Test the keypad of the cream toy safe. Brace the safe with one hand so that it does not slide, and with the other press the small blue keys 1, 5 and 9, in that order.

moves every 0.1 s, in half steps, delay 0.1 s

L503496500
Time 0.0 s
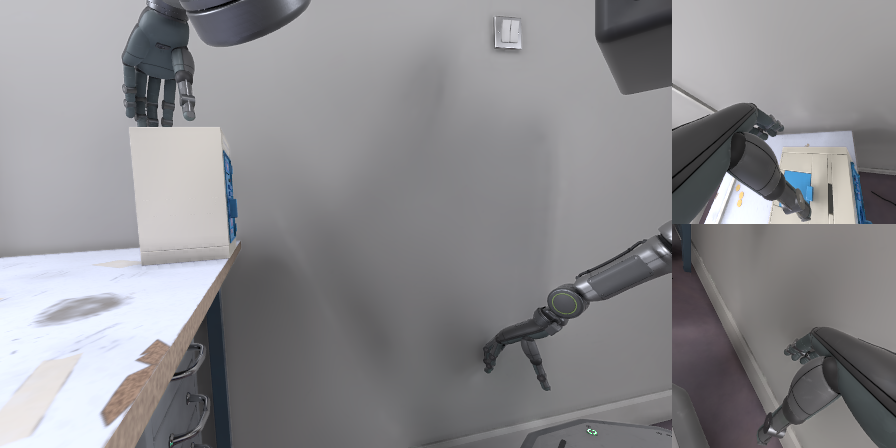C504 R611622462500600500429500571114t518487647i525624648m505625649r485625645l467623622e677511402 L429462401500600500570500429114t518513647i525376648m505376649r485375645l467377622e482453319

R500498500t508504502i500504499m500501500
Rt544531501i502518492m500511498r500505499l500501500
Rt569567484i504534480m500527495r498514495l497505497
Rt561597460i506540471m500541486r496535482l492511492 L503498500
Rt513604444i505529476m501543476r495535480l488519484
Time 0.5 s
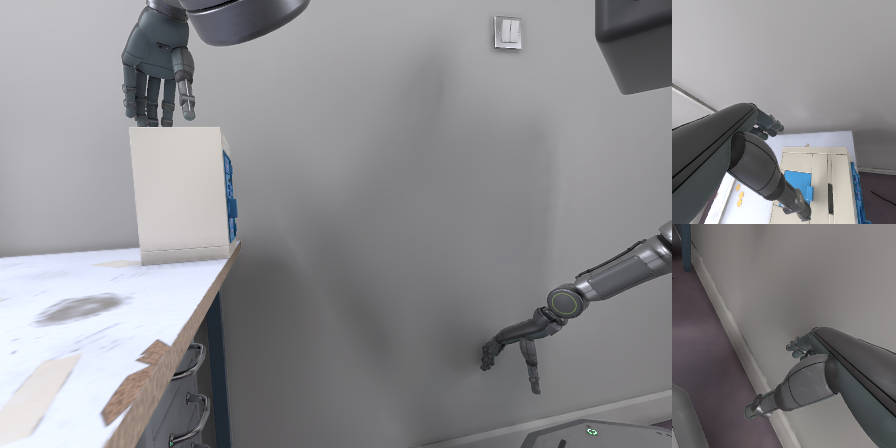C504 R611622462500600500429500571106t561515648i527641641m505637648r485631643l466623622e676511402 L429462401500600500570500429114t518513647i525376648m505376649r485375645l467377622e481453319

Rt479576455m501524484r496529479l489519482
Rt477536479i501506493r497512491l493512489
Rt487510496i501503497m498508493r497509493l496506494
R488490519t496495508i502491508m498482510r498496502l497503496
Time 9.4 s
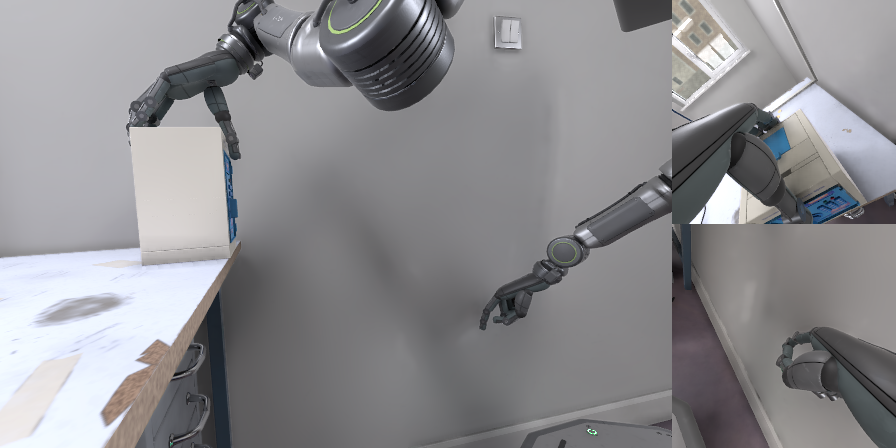C504 R611592462500600500429500571000t539593613i535631644m506548576r488545570l474545565e676481402 L437476394489599498597511522114t517520644i525367645m505374649r485373644l467380624e514462337

Lt500486505i500513505r500501500
Lt500487504
hold
hold
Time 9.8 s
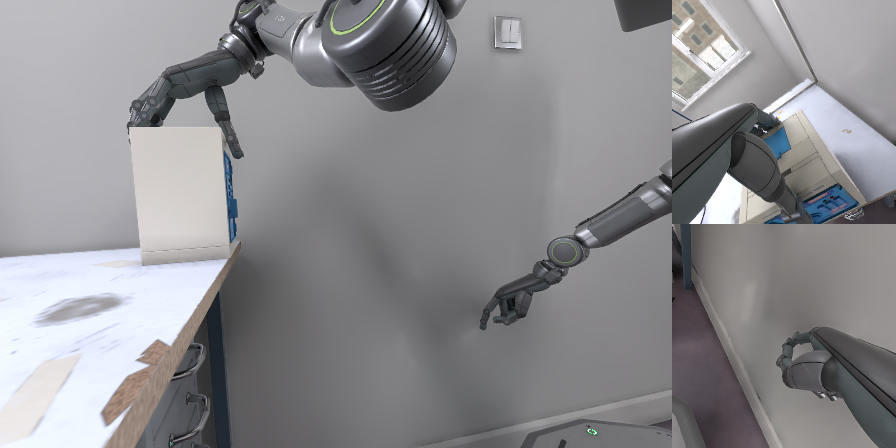C504 R611592462500600500429500571000t539593613i535631644m506548576r488545570l474545565e676481402 L437476394488599498597512522114t516523643i525366644m505373648r485373644l467381625e514463337

L503500500500500497500
L503494500
L503482500
L503470500
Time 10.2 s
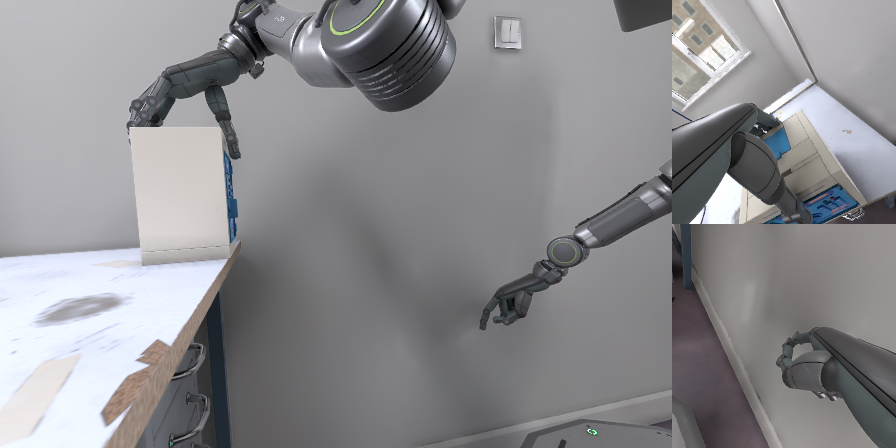C504 R611592462500600500429500571000t539593613i535631644m506548576r488545570l474545565e676481402 L437476394488599498597512522114t517519645i525366645m505374648r485373644l467382625e514463337

L504460501
L504456501
L504462501
Li499510503
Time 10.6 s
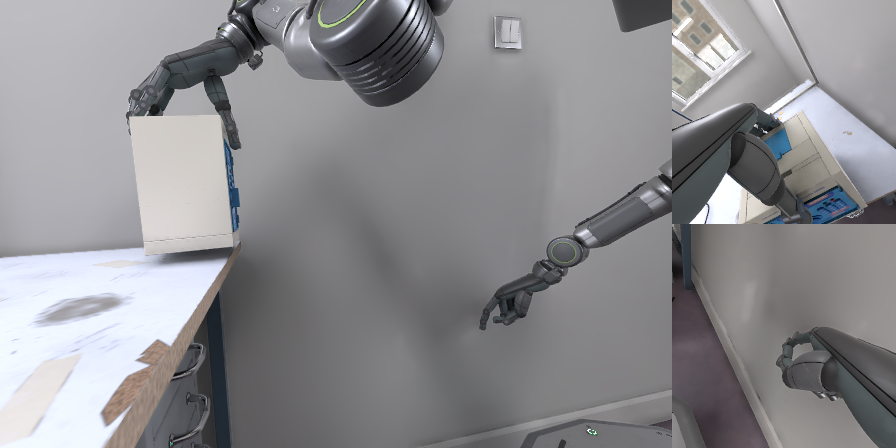C504 R611592462500600500429500571000t539593613i535631644m506548576r488545570l474545565e676481402 L438471394489599498597511522114t517518645i526370646m505374648r485373644l467382625e512461337

Lt500488504m500502500r501501500
hold
Lt500486504
hold
hold
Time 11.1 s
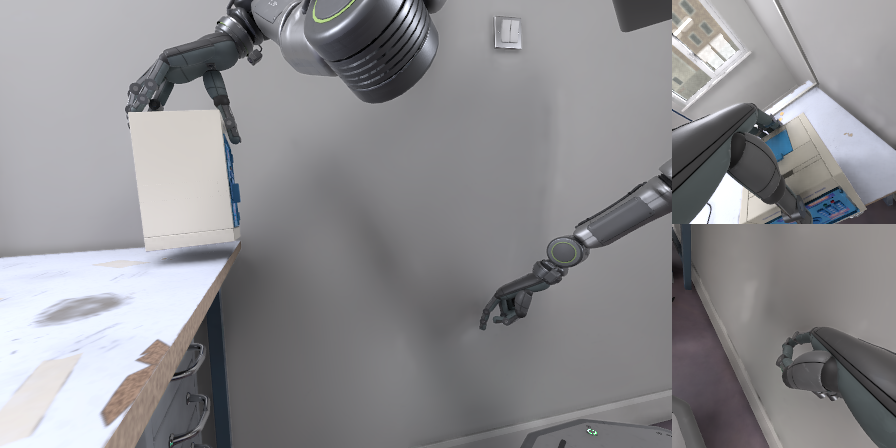C504 R611592462500600500429500571000t539593613i535631644m506548576r488545570l474545565e677481402 L437470394489599498597511522114t517519645i526370646m505374648r485374644l467382625e510460338

hold
L504492501
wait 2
Lt500486504m500502500r500501500
Lt500485504m500503500
Lt500483505i499509503
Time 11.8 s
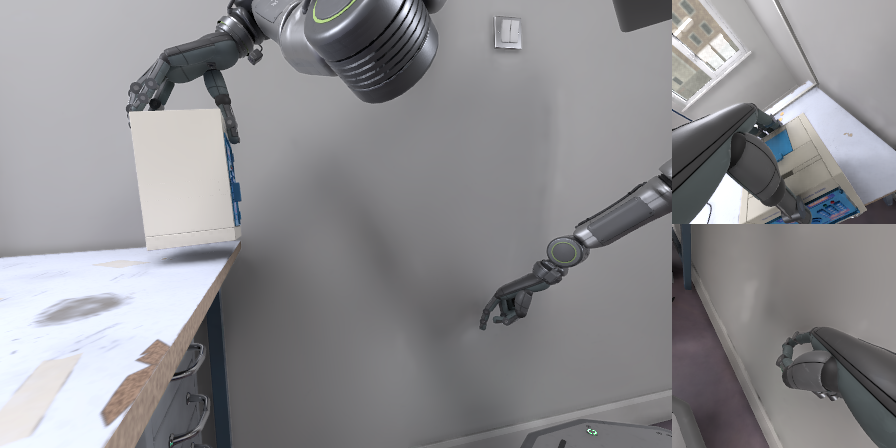C504 R611592462500600500429500571000t539593613i535631644m506548576r488545570l474545565e677481402 L438469394489599498597511522114t517518645i526370646m505375648r485374644l467382625e510460338

hold
L503496500502500501500t500481505i499510503m501503500
L501504498504500505500
L502512497506500509500t500477506m501504501
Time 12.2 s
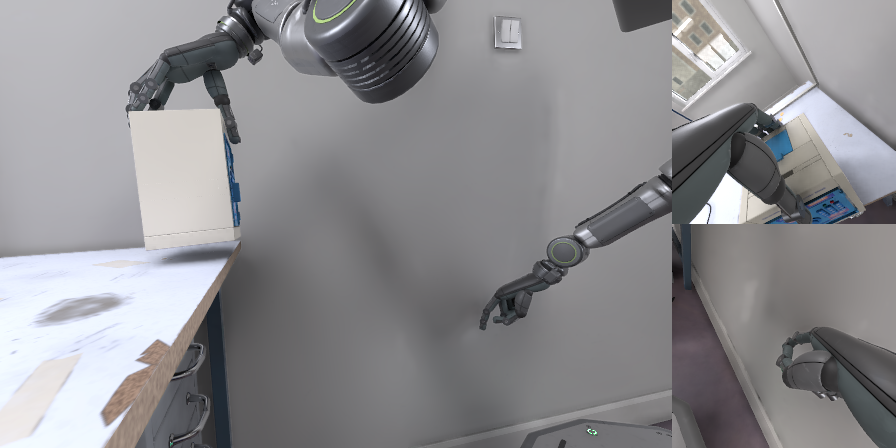C504 R611592462500600500429500571000t539593613i535631644m506548576r488545570l474545565e677481402 L438469394489599498597511522114t517518645i525370646m505374648r485374644l467381625e510460338

L502520497507500510500t500478506i499511504m500505501
L502518497t500477506i499512504r500502501
L501516498504500505500t500475506i499513504
L503512500t500487504i499507503m500504501r500502500l500499500
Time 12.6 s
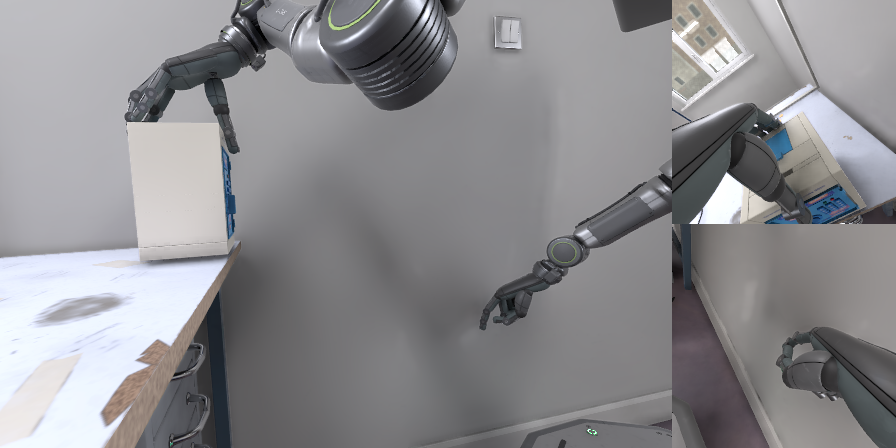C504 R611592462500600500429500571000t539593613i535631644m506548576r488545570l474545565e677481402 L437473394484599501596515523114t517518645i525369646m505373648r485372643l467381625e514463335

Lt499501500i500501501m500502501r500501500
Li500501500m500501500
Lt499502499i500501501r500500499
Lt499501500i500499500m500499499r500499499l500499500
